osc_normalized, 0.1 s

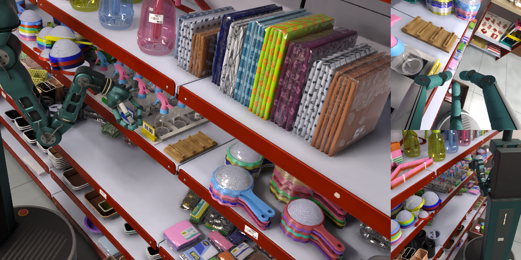R 507 103 441, 69 -26 -68, -51 -84 -19, 19, tips 0 -18 153, 15 9 153, -15 9 152. Base. Camera 940 -1126 1315, -14 82 -56, 96 25 12

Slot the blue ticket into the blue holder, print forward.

[0.043, -0.126, 0.008, -0.012, -0.032, -0.001, 0.75, 0.000, 0.000, 0.000, 0.000, 0.000, 0.000, 0.000, 0.000, 0.000, 0.000, 0.000, 0.000]
